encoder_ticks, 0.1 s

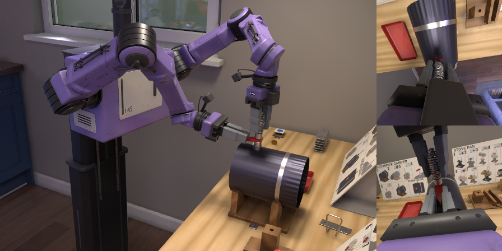R joints 127 -6 55 122 -2 101 107, 471 86 232, 96 24 -17, 24 -97 0, 18. L joints 131 24 58 90 -23 -96 71, 513 95 273, 0 0 -100, -17 -99 0, 34. Torso joints 757. Base. Camera 983 -859 686, -56 74 -37, 79 62 3
3495,1979,2672,3434,2025,3201,3268,18,3534,2323,2712,3068,1781,950,2859,34,757,0,0,2048

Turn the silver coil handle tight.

3496,1980,2673,3434,2026,3200,3267,18,3614,2270,2600,3067,1853,1030,3230,34,756,0,0,2048
